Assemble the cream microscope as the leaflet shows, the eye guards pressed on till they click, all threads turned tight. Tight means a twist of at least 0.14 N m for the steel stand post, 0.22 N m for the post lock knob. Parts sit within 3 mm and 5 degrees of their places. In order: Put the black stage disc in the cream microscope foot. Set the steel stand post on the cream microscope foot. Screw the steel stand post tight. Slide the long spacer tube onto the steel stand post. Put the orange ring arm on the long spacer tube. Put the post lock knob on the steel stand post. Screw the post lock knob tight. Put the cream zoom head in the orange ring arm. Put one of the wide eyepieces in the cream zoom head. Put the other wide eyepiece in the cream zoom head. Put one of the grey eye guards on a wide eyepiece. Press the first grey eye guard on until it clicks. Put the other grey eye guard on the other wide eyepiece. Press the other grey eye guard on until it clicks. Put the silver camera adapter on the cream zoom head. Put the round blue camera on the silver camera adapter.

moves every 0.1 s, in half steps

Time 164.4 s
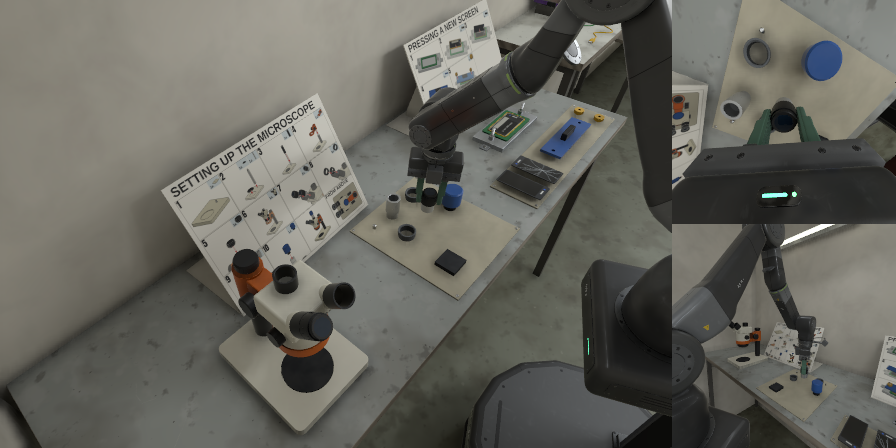C546 R546675437498600502598502481034e582542392

R471442415510480509500
R470440405512478510500
R467442401515476512500
R466442400517472513500
R466444400517472513500
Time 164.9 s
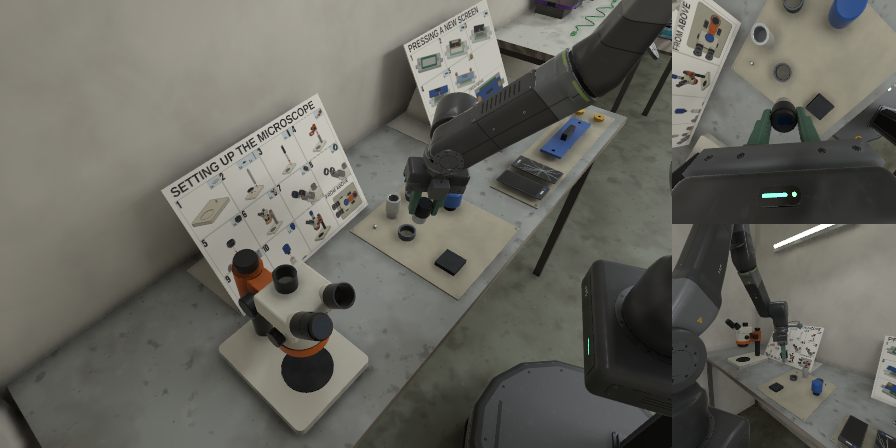C546 R537659412486598514599513504034e592530369

R467444401519472512500
R467444401521470512500
R467444401523470511500
R465444402523470511500
R465444402524470508500
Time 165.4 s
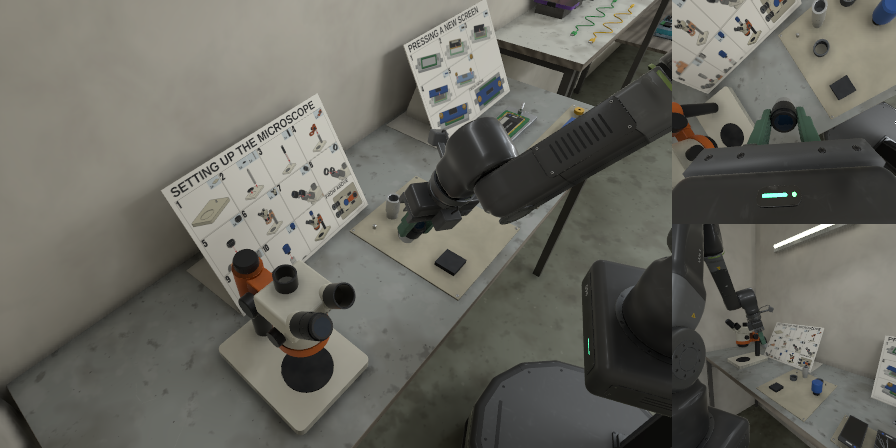C546 R527643384471591528592519535034e606523354

R465442402526472508500
R465442402526474508500
R465444402525474506500
R465444402525476506500
R462444401525478504500
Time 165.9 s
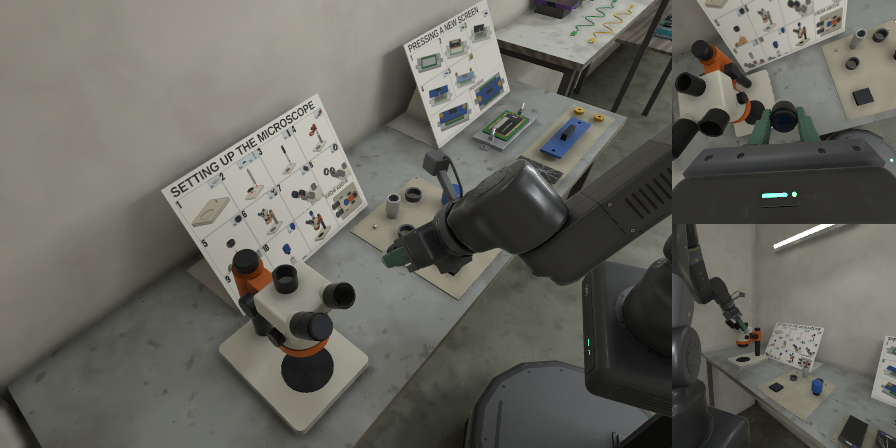C546 R518628357457580541579512561034e611522345

R461448403522480503500
R461458414520484501500
R462468429516488503500
R465482451511492502500
R472496474507494502500
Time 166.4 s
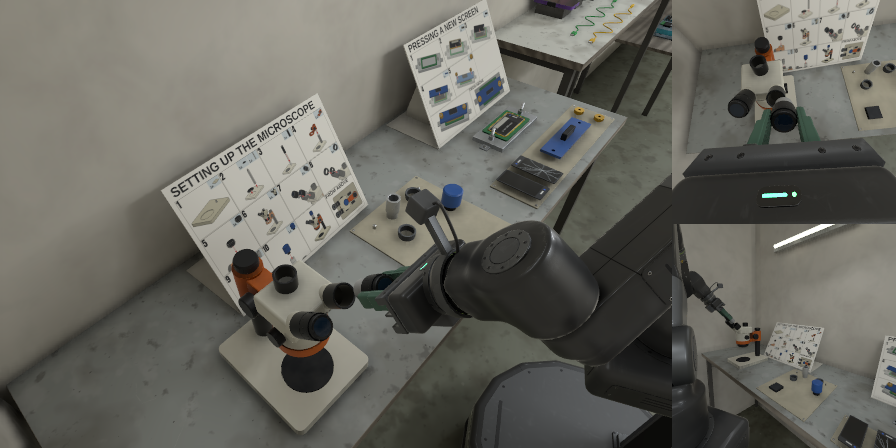C546 R507618335449572548570501572034e606525336

R479506495
R487510507
R496506508500500500500
R501502504
hold
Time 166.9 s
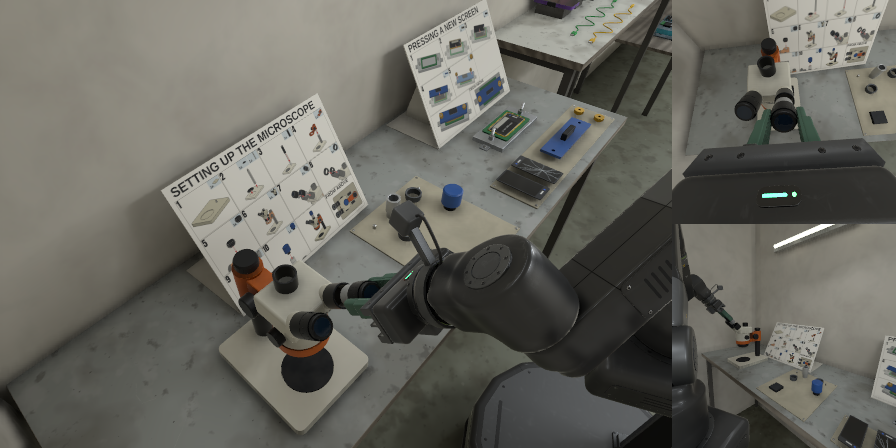C546 R503620334448571548569500573034e603526334

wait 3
R501498504
hold
R503498503
hold
hold
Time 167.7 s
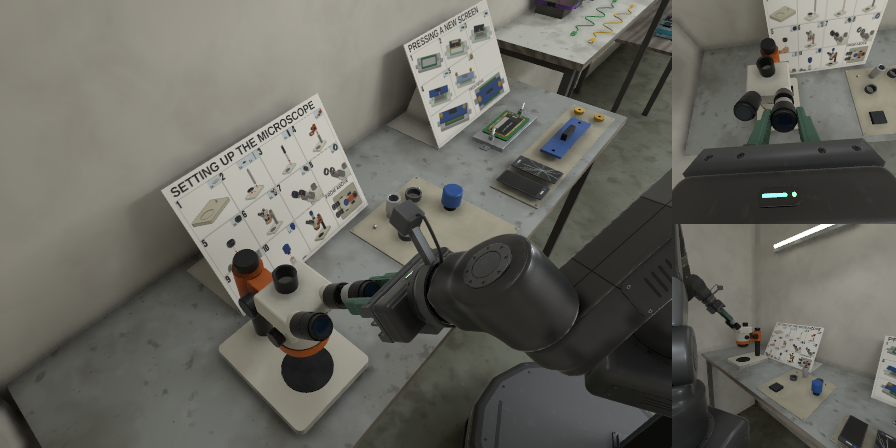C546 R503620335448571548569500573034e603526334

R501498502
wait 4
R498506505
R493514511
R493514511
R494508508
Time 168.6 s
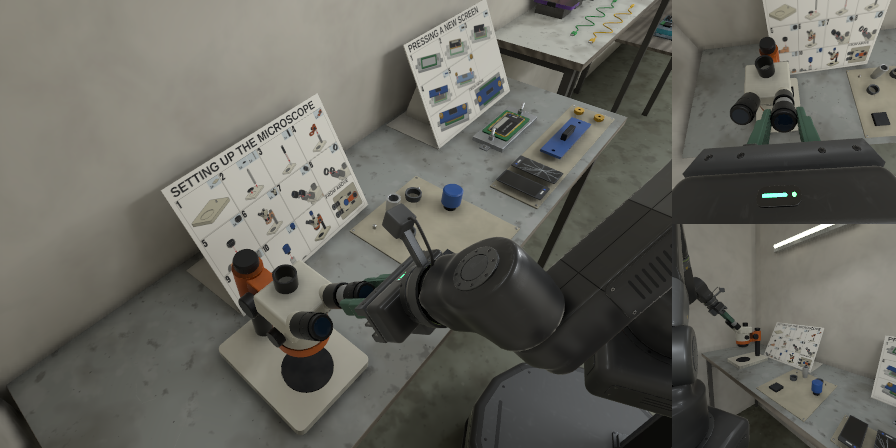C546 R502622336448571548569500573034e601527334

R496506508
R496506508
hold
R501500502
hold
hold
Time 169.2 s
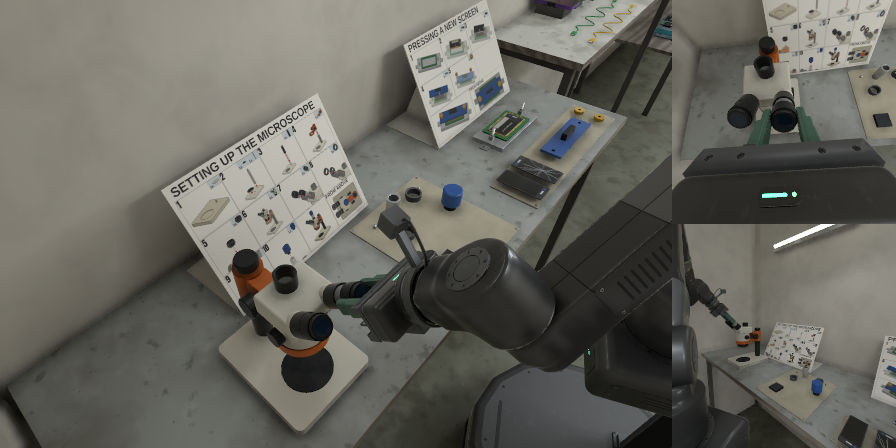C546 R501624337448571548569500573034e599527334

R496504506
R491512512
R491514512
R493510511
hold
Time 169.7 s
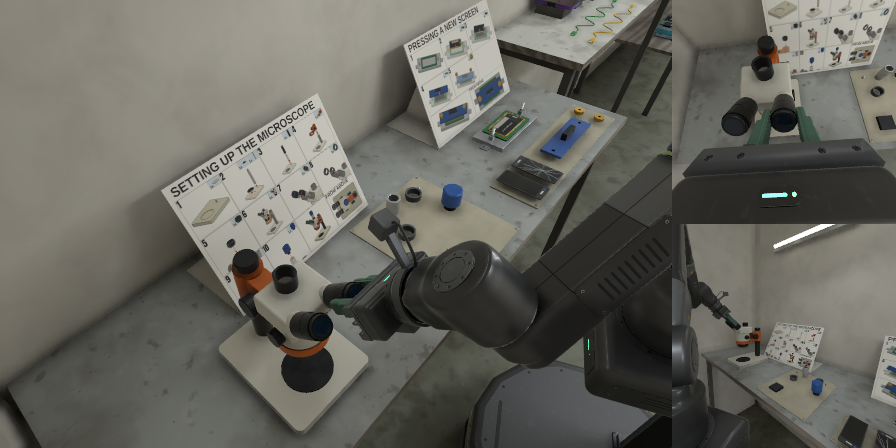C546 R498627339448571548569500573034e596529334

R501500502
hold
hold
R501500502500500500511
hold
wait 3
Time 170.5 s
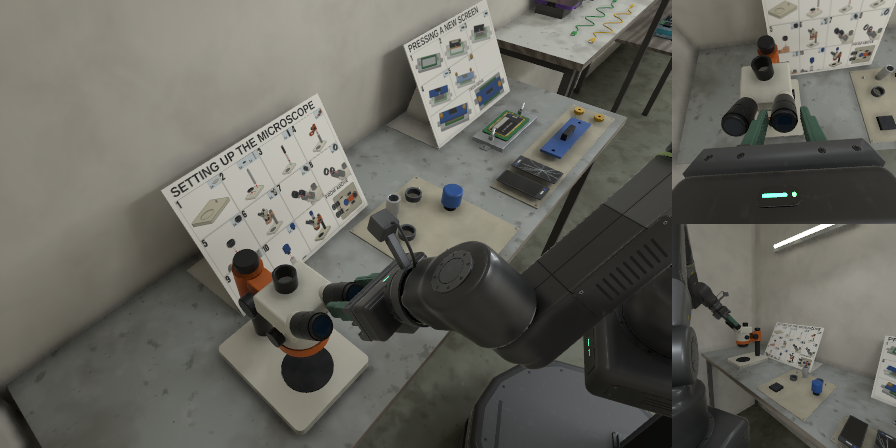C546 R498627339448571548569500573045e596529334

hold
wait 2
R514482491
R525466480
R534458477
R535460479499500498500
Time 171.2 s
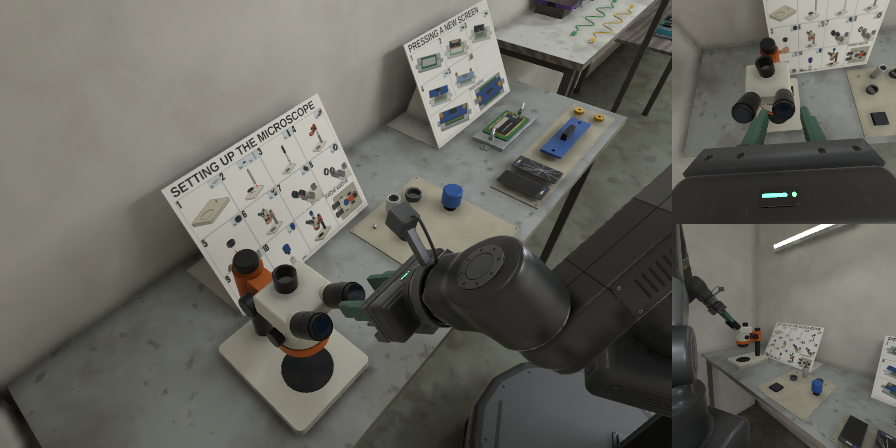C546 R504620335448571548568500573045e601526334

R536468493498498494500
R537478514496498495500
R540494545494500494500
R541512572492500490520
R538528593491498486500
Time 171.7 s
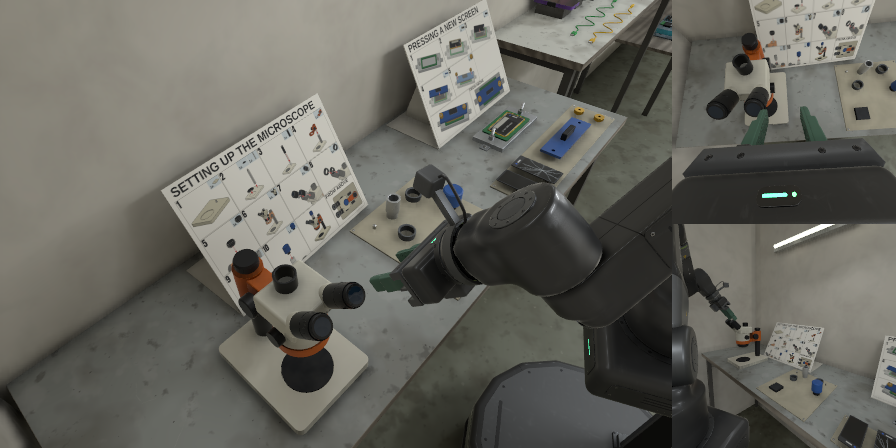C546 R514619346453577544567499574047e612522341

R533540605490496484500
R530546608489496483500
R527546605487496481500
R524548604487496481500
R525548606487496481500
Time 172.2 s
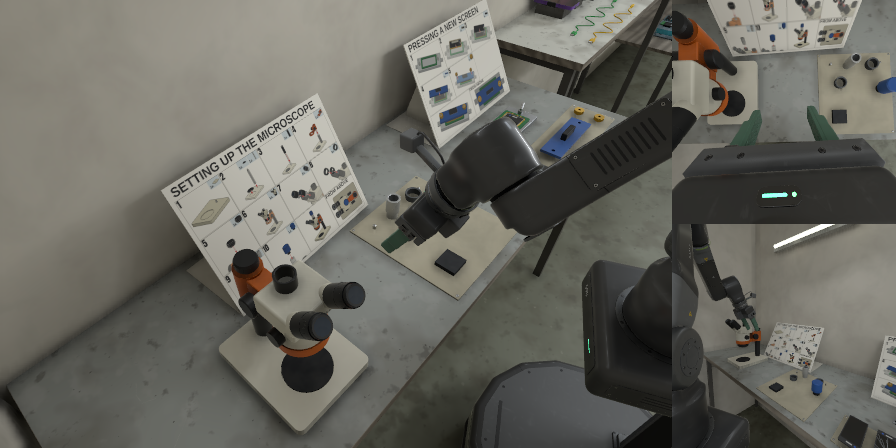C546 R521632375466588532564497577065e612521350

R525548606487496481500
R527548605486496479500
R524550604484496480500
R524552602485496482500
R525558599487496481500
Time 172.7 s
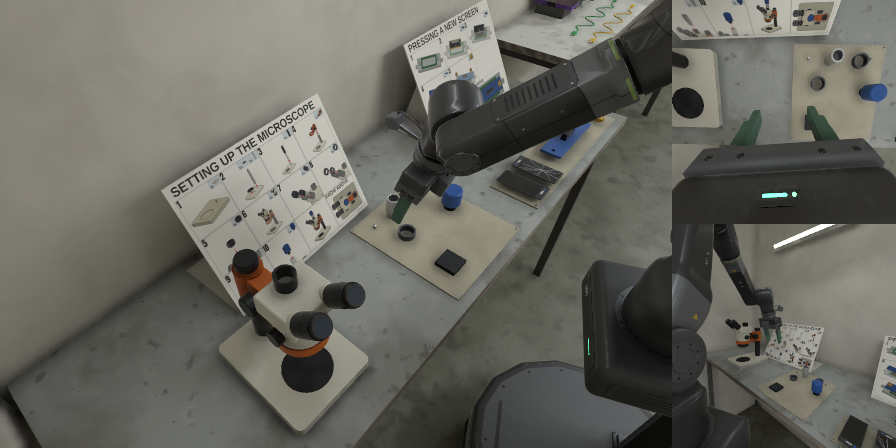C546 R528646404481597517560498580065e600525361

R524562596487496481500
R522572590488494483500
R520582580488494483500
R519590565488496485500
R516592550490498489500
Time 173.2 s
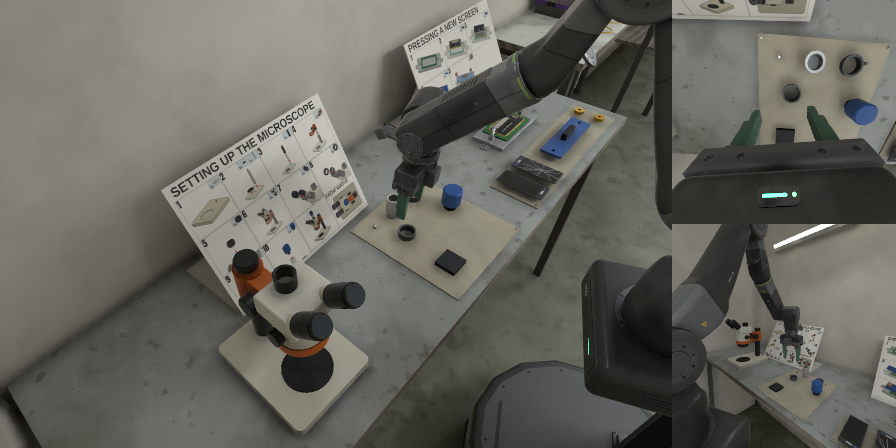C546 R534669426496600503556500583065e582538381

R511580530493498492500
R507564513495498493500
R503540503
R502520499
R501506497500500500500
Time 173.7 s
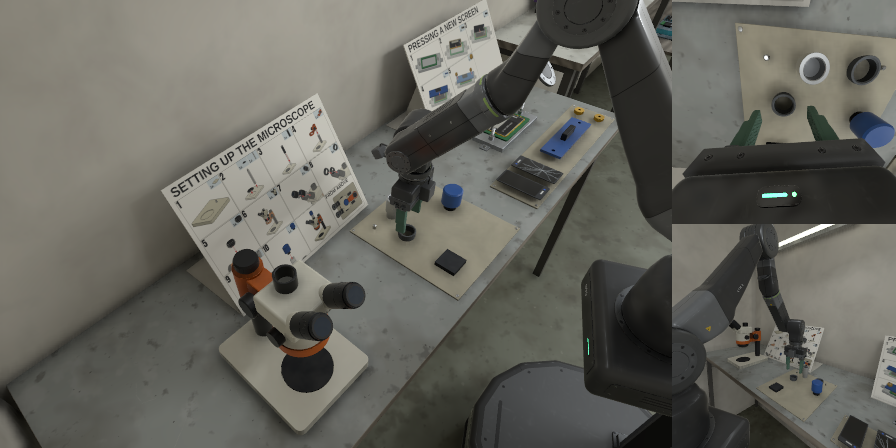C546 R535682429500600500555500584065e572548389

R501502497
hold
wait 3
R499498498
R499498496
hold
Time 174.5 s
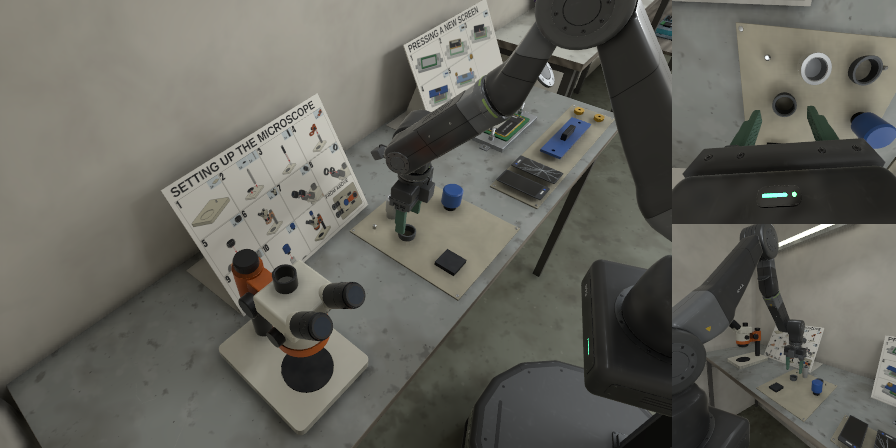C546 R534682428500600500555500584065e572548389

hold
hold
R502516499
R502534499
R502538499
R501534497
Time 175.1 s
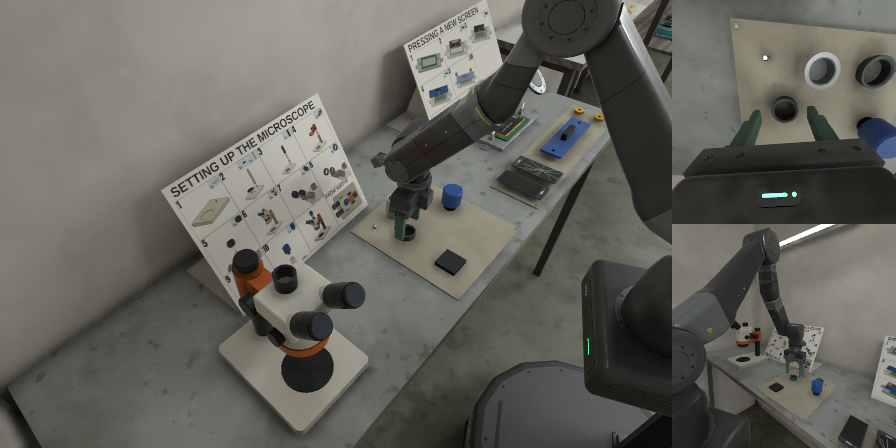C546 R534688428500600500555500584065e569552391

R501528497
R502522499
R502512499
hold
hold
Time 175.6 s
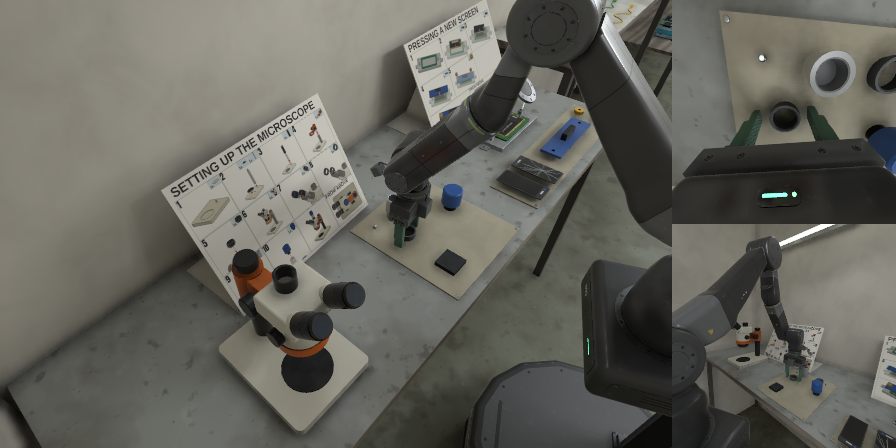C546 R534693428500600500555500584065e566555392

R502498499500500500460
R502498499500500500460
R502498499500500500460
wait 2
R499500498500500500460
R499500498500500500490
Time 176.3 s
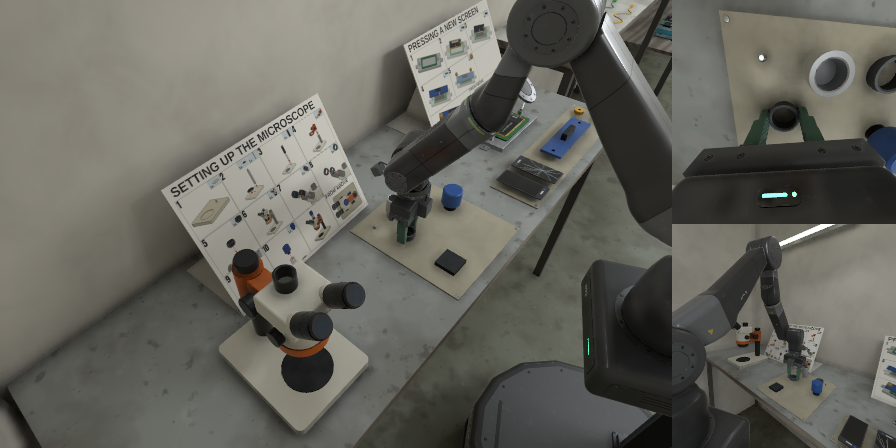C546 R534693428500600500555500584041e566555392

R501498497500500500490
R502498499500500500490
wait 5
R501480497
R502456493503500501500
R499440475504500505500
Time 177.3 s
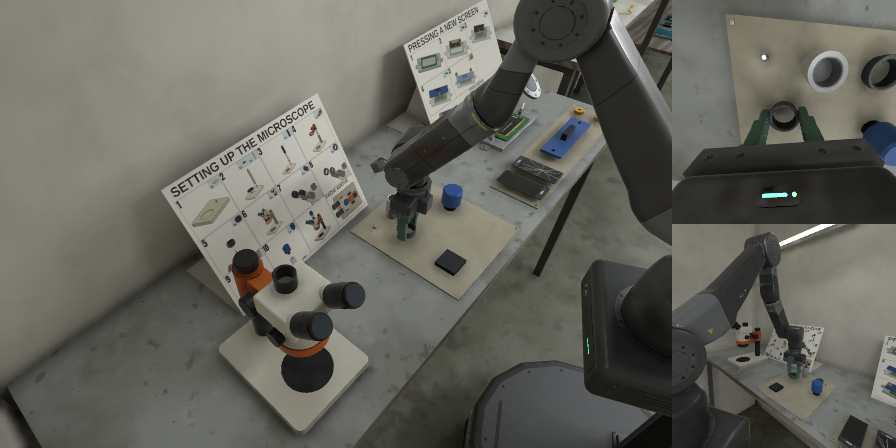C546 R534688428500600500555500584041e568552391

R495432451506502506500
R493428428509504507500
R492428412510504511500
R492432405511502513500
R492436401511502513500
